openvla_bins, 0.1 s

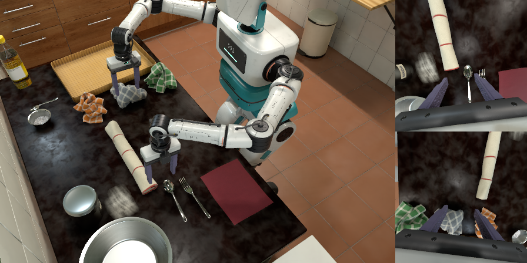R -305 -185 1433, -7 67 74, -85 35 -40, 82. L -133 159 1211, -7 67 74, 86 -33 38, 82. Base. Camera 1897, 0 -64 -77

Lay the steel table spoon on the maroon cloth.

130 116 136 129 129 127 163 134 132 126 130 130 127 164 128 128 128
